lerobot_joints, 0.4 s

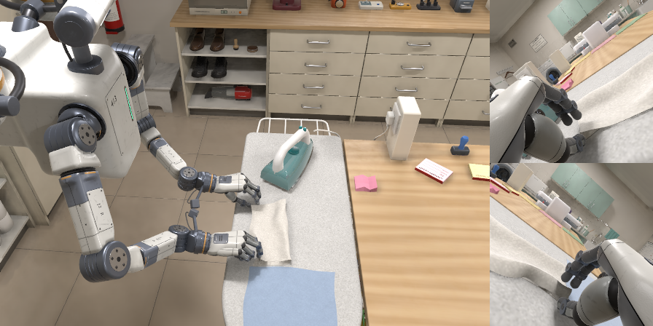R joints 23 41 -83 93 -60 -59 118, 442 -128 907, 62 4 -78, 78 7 62, 19, tips 15 30 124, 24 64 125, 6 64 125, -10 40 66, -21 39 59. L joints -8 14 -42 92 -76 -46 95, 423 77 906, 60 5 -80, -79 -8 -61, 18, tips 15 -30 124, 24 -63 126, 6 -63 125, -10 -41 66, -21 -39 59. Torso joints 743. Camera 507 -838 1875, -9 75 -66, 100 10 -2
{"right_j1.pos": 22.7, "right_j2.pos": 41.3, "right_j3.pos": -83.5, "right_j4.pos": 93.0, "right_j5.pos": -59.6, "right_j6.pos": -58.7, "right_j7.pos": 117.9, "right_grip.pos": 20, "right_thumb_x.pos": 14.7, "right_thumb_y.pos": 30.1, "right_thumb_z.pos": 124.2, "right_index_x.pos": 24.0, "right_index_y.pos": 63.9, "right_index_z.pos": 125.0, "right_middle_x.pos": 6.3, "right_middle_y.pos": 63.7, "right_middle_z.pos": 125.1, "right_ring_x.pos": -10.0, "right_ring_y.pos": 40.0, "right_ring_z.pos": 65.7, "right_little_x.pos": -21.1, "right_little_y.pos": 38.9, "right_little_z.pos": 59.4, "left_j1.pos": -8.2, "left_j2.pos": 14.3, "left_j3.pos": -41.8, "left_j4.pos": 91.8, "left_j5.pos": -76.2, "left_j6.pos": -45.9, "left_j7.pos": 95.0, "left_grip.pos": 19, "left_thumb_x.pos": 14.7, "left_thumb_y.pos": -30.3, "left_thumb_z.pos": 124.1, "left_index_x.pos": 23.6, "left_index_y.pos": -63.3, "left_index_z.pos": 125.5, "left_middle_x.pos": 6.3, "left_middle_y.pos": -63.5, "left_middle_z.pos": 125.3, "left_ring_x.pos": -10.1, "left_ring_y.pos": -40.6, "left_ring_z.pos": 66.0, "left_little_x.pos": -21.2, "left_little_y.pos": -39.1, "left_little_z.pos": 59.2, "t1.pos": 743.4}

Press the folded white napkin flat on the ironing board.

{"right_j1.pos": 17.7, "right_j2.pos": 46.6, "right_j3.pos": -83.4, "right_j4.pos": 104.8, "right_j5.pos": -68.5, "right_j6.pos": -67.6, "right_j7.pos": 116.7, "right_grip.pos": 36, "right_thumb_x.pos": 14.7, "right_thumb_y.pos": 19.0, "right_thumb_z.pos": 124.2, "right_index_x.pos": 24.0, "right_index_y.pos": 74.3, "right_index_z.pos": 125.0, "right_middle_x.pos": 6.3, "right_middle_y.pos": 74.7, "right_middle_z.pos": 125.1, "right_ring_x.pos": -10.0, "right_ring_y.pos": 40.0, "right_ring_z.pos": 65.2, "right_little_x.pos": -20.8, "right_little_y.pos": 39.0, "right_little_z.pos": 59.1, "left_j1.pos": -15.2, "left_j2.pos": 17.9, "left_j3.pos": -44.2, "left_j4.pos": 102.8, "left_j5.pos": -86.8, "left_j6.pos": -51.4, "left_j7.pos": 97.9, "left_grip.pos": 35, "left_thumb_x.pos": 14.7, "left_thumb_y.pos": -19.3, "left_thumb_z.pos": 124.1, "left_index_x.pos": 23.5, "left_index_y.pos": -74.2, "left_index_z.pos": 125.6, "left_middle_x.pos": 6.3, "left_middle_y.pos": -74.4, "left_middle_z.pos": 125.3, "left_ring_x.pos": -10.1, "left_ring_y.pos": -39.8, "left_ring_z.pos": 66.1, "left_little_x.pos": -20.7, "left_little_y.pos": -39.2, "left_little_z.pos": 59.3, "t1.pos": 743.4}
